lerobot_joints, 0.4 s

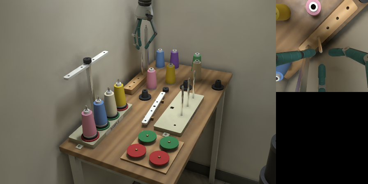R joints 79 38 -85 64 80 -79 6, 739 -350 185, 12 0 -99, 93 34 11, 29, tips 0 -21 199, 18 11 199, -18 10 199. Torso joints 461. Base. Camera -1 799 714, 48 -72 -50, -84 -54 -4
{"j1.pos": 79.3, "j2.pos": 37.8, "j3.pos": -85.0, "j4.pos": 63.8, "j5.pos": 79.6, "j6.pos": -78.5, "j7.pos": 6.3, "grip.pos": 17, "thumb_x.pos": 0.0, "thumb_y.pos": -21.2, "thumb_z.pos": 199.3, "index_x.pos": 18.2, "index_y.pos": 10.8, "index_z.pos": 198.9, "middle_x.pos": -18.3, "middle_y.pos": 10.3, "middle_z.pos": 199.2, "t1.pos": 460.6, "forward.pos": 0.0, "left.pos": 0.0, "turn_left.pos": 0.0}

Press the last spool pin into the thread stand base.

{"j1.pos": 76.1, "j2.pos": 36.4, "j3.pos": -85.3, "j4.pos": 61.1, "j5.pos": 78.5, "j6.pos": -75.2, "j7.pos": 5.4, "grip.pos": 17, "thumb_x.pos": 0.0, "thumb_y.pos": -21.3, "thumb_z.pos": 199.2, "index_x.pos": 17.7, "index_y.pos": 11.0, "index_z.pos": 198.9, "middle_x.pos": -18.4, "middle_y.pos": 10.3, "middle_z.pos": 199.2, "t1.pos": 460.6, "forward.pos": 0.0, "left.pos": -0.1, "turn_left.pos": 0.0}
